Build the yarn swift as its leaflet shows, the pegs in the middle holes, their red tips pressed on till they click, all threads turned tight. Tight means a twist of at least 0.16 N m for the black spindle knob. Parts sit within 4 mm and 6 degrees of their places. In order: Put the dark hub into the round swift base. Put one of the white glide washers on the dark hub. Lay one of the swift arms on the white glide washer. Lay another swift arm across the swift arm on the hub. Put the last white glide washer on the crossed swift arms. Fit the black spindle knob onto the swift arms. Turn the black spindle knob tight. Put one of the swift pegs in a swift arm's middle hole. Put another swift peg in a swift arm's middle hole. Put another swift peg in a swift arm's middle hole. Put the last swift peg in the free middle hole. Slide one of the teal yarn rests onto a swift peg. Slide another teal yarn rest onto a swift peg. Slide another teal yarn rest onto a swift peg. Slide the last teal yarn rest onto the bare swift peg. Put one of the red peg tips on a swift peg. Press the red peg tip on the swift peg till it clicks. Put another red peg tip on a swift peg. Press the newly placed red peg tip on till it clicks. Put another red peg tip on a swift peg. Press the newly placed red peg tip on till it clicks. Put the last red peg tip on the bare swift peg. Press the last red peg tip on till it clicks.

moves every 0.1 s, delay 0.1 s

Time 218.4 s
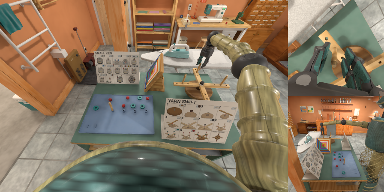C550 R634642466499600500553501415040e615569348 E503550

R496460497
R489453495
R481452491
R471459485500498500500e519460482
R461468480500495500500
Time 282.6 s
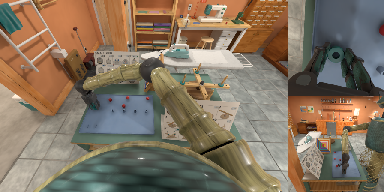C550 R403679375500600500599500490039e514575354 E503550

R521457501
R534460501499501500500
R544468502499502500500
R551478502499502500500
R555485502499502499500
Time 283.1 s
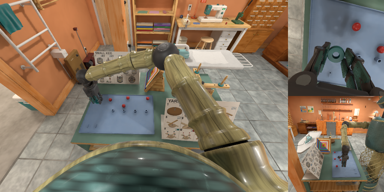C550 R419659376499600501599501488040e534560359 E503550

R556488502499502499500
R556489502499502499500
R557489502499502500500
R556490502499503500500
R556490502499503499500
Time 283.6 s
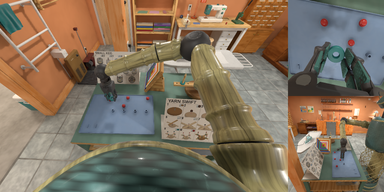C550 R448652376499600500599501484039e563551360 E503550

R556490502500502499500
R557489502500502499500
R556490502499503499500
R557489502499503500500
R556489502499502500500
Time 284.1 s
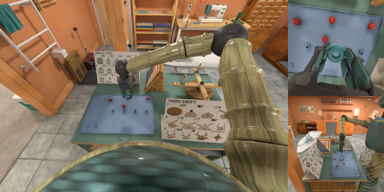C550 R478647377499600501598501480039e591545354 E503550

R556490502499502499500
R556490502500503499500
R556489502500503499500
R556489502499503499500
R556489502499503500500
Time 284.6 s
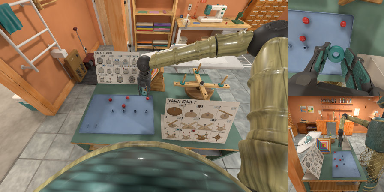C550 R508641378499600501597501475039e618540341 E503550

R556489502500503500500
R555489502500502499500
R555489502500502499500
R555489502500503499500
R555489502e538504466
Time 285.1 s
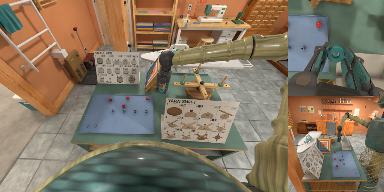C550 R538635379499600501596501471039e642539324 E503550

R555489502499502499500
R555489502499503500500
R555489502500503500500
R554489502500502499500
R555488502500502499500
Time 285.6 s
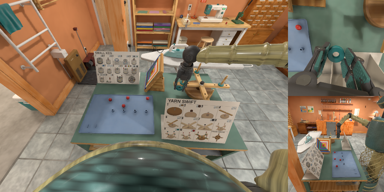C550 R568629380499600500594501466039e660541304 E503550

R554489502500503499500
R554489502e523509466
R554489502500502499500e521510467
R555489502500502499500e518510469
R554488503500502499500e516509471
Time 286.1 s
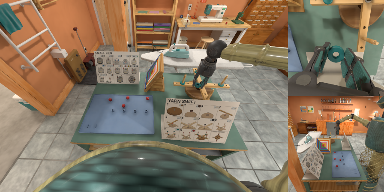C550 R598623381499600501593501462039e672546285 E503550

R553490502500502500500
R547497502500502499500
R539507502
R527520501
R515528500
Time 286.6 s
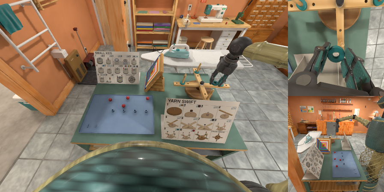C550 R624622382499600501592501460039e677551275 E503550

R505526500500500500500
R501520500
R499510500
hold
hold
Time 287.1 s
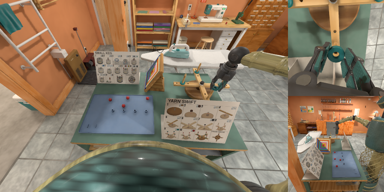C550 R626633382499600500592501460039e678553275 E503550

hold
hold
hold
R498499500
hold
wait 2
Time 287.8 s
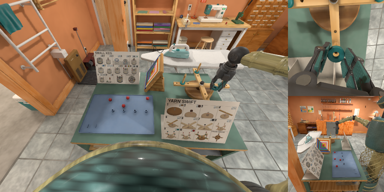C550 R626633382499600500592501460039e678553275 E503550

R499505499
R499511499
R499514499
R499515500
R499519499
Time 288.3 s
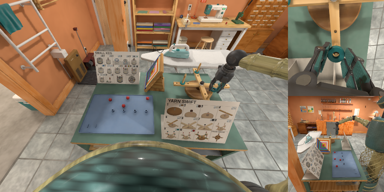C550 R626638382499600500592501460039e677554276 E503550

R499524499
R499530500
R500533500
R500531500e499511506
R499527499
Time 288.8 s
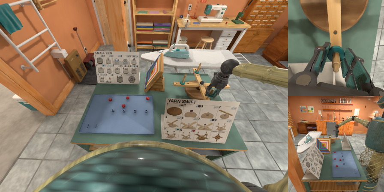C550 R626654382499600500592501460039e677558279 E503550

R499520499
R499512500
R499506500
hold
hold
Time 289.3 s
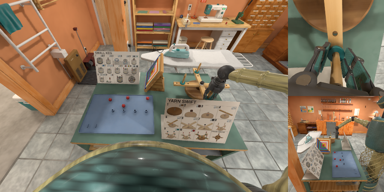C550 R626661382499600500592501460039e676560281 E503550

hold
R499499500500500500515
hold
hold
hold
hold
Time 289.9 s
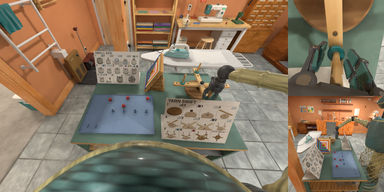C550 R626661382499600500592501460054e676560281 E503550

hold
R499491500
R499482500
R499470499
R498461499
R493452501
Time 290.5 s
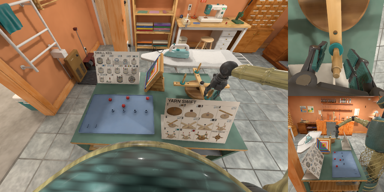C550 R625649382499600501592501460054e677557278 E503550

R487448502
R477451503
R468456504499499499487e492485513
R459464505499498499500
R453471505500497500500
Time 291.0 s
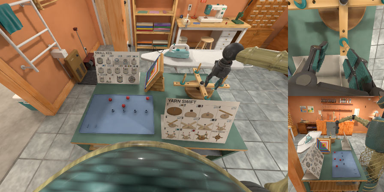C550 R612625383500600500592500461041e674549282 E503550

R449477505500497500500
R449481505500497500500
R446484506500497501500
R446488506500497501500
R446492506500497500500
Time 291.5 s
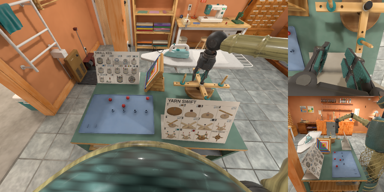C550 R584615386500600500594500466041e663538297 E503550

R445495506500497500500
R445499506500497500500e472492534
R444502506500497501500
R445507506500497501500
R446510506500497500500
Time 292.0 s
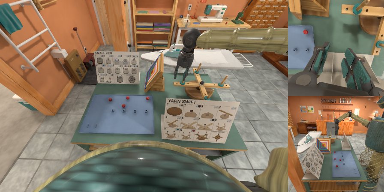C550 R555615390500600500596500472041e647533316 E503550

R447514505500496500500
R448516506500496501500
R448519506501497501500
R449521506501497501500
R450522505500497500500
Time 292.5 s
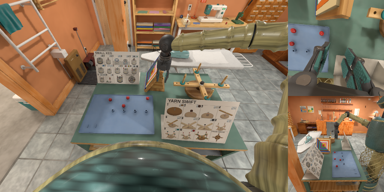C550 R527624393500600500597500478041e626534334 E503550

R450523505500497500500
R450523506501497501500
R450523505501496501500
R450522505501497500500
R450522505500497500500
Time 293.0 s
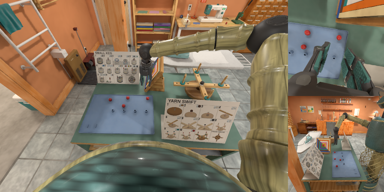C550 R500637396500600500599500483041e603539348 E503550

R450523505500497500500
R451523506501497501500
R453527505501497501500
R457532505
R465540504501498500500
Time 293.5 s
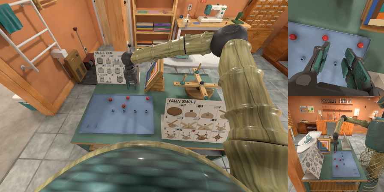C550 R474651399500600499599500488041e578550358 E503550

R474545503
R484544502
R493540501
R498531501
R500521500
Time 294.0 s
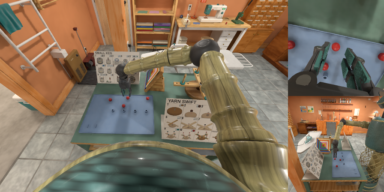C550 R466673400500600500599500490041e567564361 E503550

R501509500
R501502500
hold
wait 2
R500500500
hold
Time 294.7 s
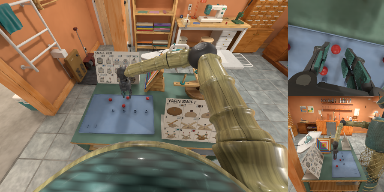C550 R466675400500600500599500489041e567565361 E503550

R501501500
hold
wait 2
R499504501500502500500
R499509502500503500500
R499514501500503500500
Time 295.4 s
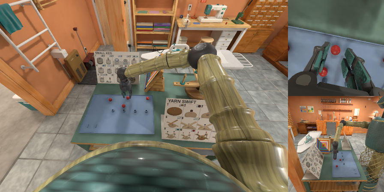C550 R466677401500600500599500487041e567567361 E503550

R499515500
R500513500
R500510500
R500506500
hold
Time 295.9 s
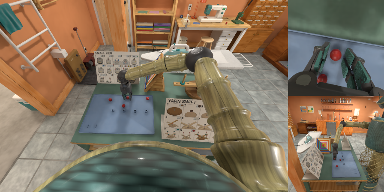C550 R466683401500600500599500486041e565570362 E503550

hold
R500500499500500500460
hold
R500500500
hold
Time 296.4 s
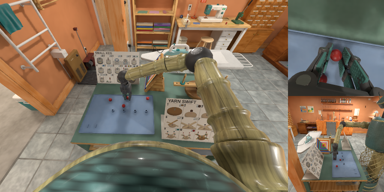C550 R466683401500600500599500486027e565570362 E503550

hold
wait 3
R500492500
R500482500
R503470499
R507462497
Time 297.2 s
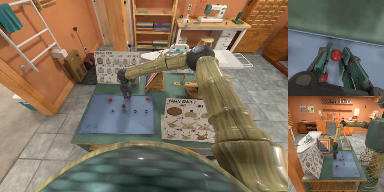C550 R466677400500600500599500486026e567566361 E503550

R517457495500501500500
R526457492499502500500
R537464489499503500500
R545473487499504500500
R550481486499505500500
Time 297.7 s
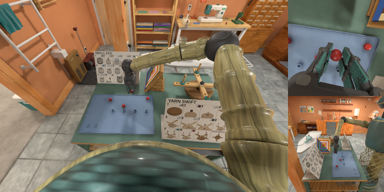C550 R482657396499600501598501481026e586551357 E503550

R552485486499506500500
R553487486499506499500
R553487488499505499500
R552487490499505499500
R553487492499506500500
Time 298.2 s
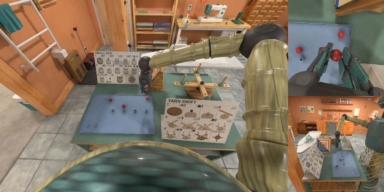C550 R510649389500600500596501472026e611543346 E503550

R554487493500507500500
R554486495500506499500
R554486497499506499500e544497470
R553486499499506500500
R554487501499507500500
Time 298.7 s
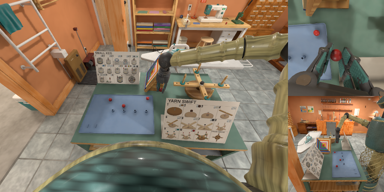C550 R539641386499600500592501461026e636540329 E503550

R553486502500507499500
R552486504500507499500
R551485505500506499500
R552486507500506499500
R553486509500507499500
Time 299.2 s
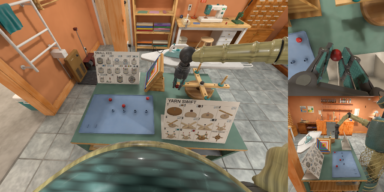C550 R567634389499600500586501450026e653539312 E503550

R551486511500507500500
R551486512500506500500e519505476
R551485514500506499500e516505479
R550486515499507499500e513504483
R549486516500507499500
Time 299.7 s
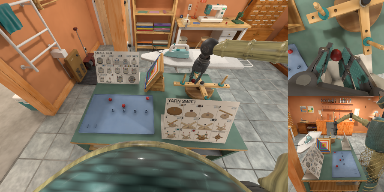C550 R595626396499600500579501439026e663541300 E503550

R549486517500506499500
R550486517500506499500
R549485517500506499500
R549485517501506499500
R549486517501506499500
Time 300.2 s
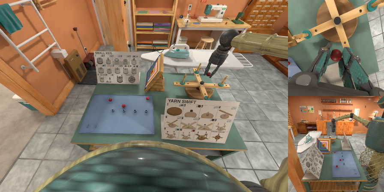C550 R623619404499600500572501431026e666542294 E503550

R550486517500506499500
R549486517500505499500
R549485517500505499500
R548486517500505499500
R549490517501505499500
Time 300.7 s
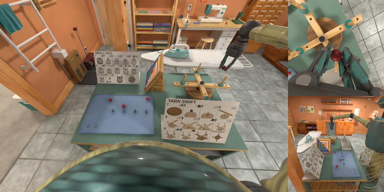C550 R650611413499600500565500424026e666542295 E503550

R547497516501505499500
R540510513
R530523511500502499500
R519534507
R509536504
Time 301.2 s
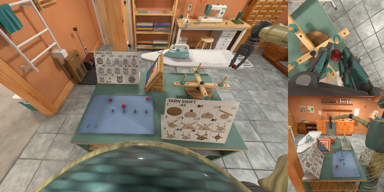C550 R669619420499600500560500420026e664547300 E503550

R502529501
R499519500
R498510499
hold
hold
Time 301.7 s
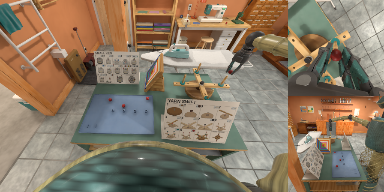C550 R670629420500600500560500420026e664550301 E503550

R499498500
hold
hold
hold
R498498499
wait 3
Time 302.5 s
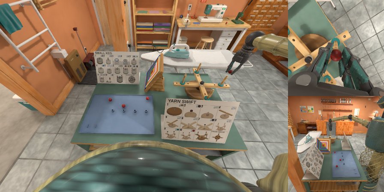C550 R670628420500600500560500420026e664550301 E503550

R498506500
R498512500
R498513499
R498510499
R499507499
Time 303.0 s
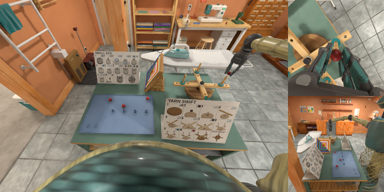C550 R670633420500600500560500420026e664552302 E503550

R499505500
R501504500501500502500
R503504500501500503500
R504505499500500504500
R503505499500500503500
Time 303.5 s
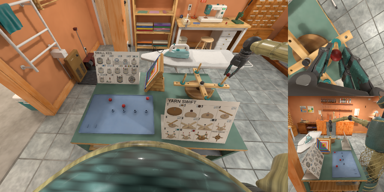C550 R671636420497600501560503420026e664554302 E503550

hold
hold
hold
hold
hold
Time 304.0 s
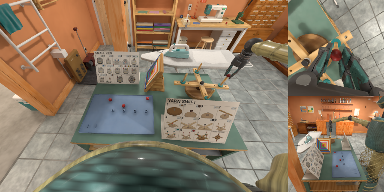C550 R671637420495600501560504420026e665555302 E503550

R499503500500500501500
R500505500
R500507500500500501500
R500507500
R500509500500500501500
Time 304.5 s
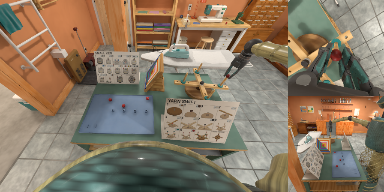C550 R672639420493600501560505420026e665556302 E503550

R500510500
R500512499500500501500
R500513499
R501511499
hold
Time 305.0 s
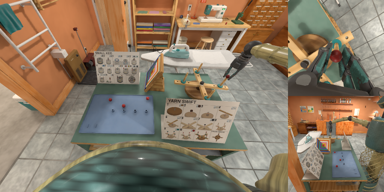C550 R672641420492600502560506420027e665558303 E503550

hold
hold
R498502499499500499500
R496498499499500497500
R495496500499500496500
